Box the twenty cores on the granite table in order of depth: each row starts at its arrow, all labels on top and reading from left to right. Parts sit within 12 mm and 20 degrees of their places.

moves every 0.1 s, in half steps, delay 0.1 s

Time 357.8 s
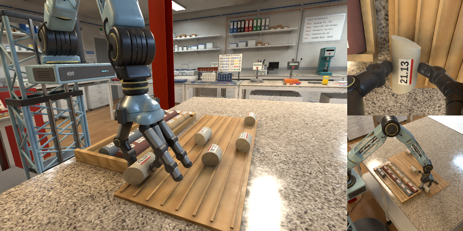C514 R479556363502600500590498456038t500468675i530609669m500530678r470610669e437392415

R491430560499488502500i500499500r500494503
R487448586502470501500
R485472595502450501500i500498501r500495502
R486492593502434501500i500495503r500495502
R487498589502424501500i500494503r500495502
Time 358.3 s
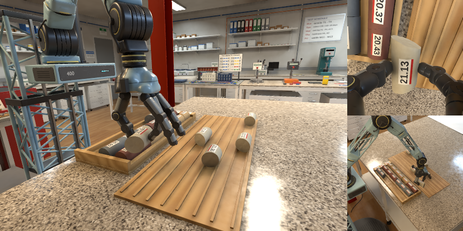C514 R477543378502600499597498475038t500468675i530606671m500530678r470600674e431378426

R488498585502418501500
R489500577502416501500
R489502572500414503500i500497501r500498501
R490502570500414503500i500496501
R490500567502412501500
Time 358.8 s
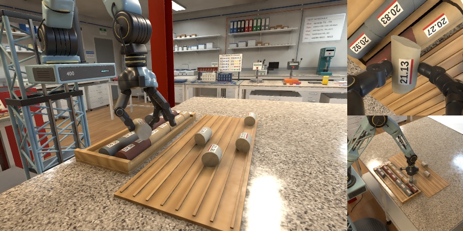C514 R473543399501600500589499546038t500468675i530599675m500530678r470596676e425373429

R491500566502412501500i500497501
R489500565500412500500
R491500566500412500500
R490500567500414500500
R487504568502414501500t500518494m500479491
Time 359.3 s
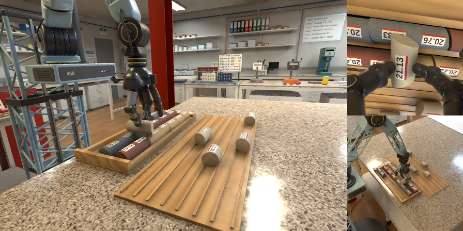C514 R471543416500600499529500596013t500477673i530595676m500513672r470594676e422370430

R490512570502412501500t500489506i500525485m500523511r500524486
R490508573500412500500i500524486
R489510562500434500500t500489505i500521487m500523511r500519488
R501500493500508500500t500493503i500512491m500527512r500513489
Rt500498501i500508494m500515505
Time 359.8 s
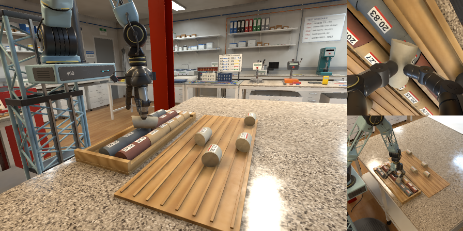C514 R468543433501600498457502590017t500474675i530617663m500514674r470616664e421368433

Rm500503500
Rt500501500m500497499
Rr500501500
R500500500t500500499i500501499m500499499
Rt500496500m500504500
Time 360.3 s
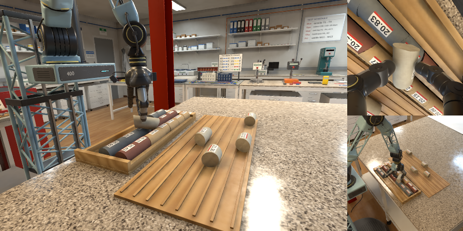C514 R469543429501600499470501595030t500472676i530624658m500526679r470625656e420369432

Rt500492500m500508500
Rt500490500m500510500
hold
hold
hold
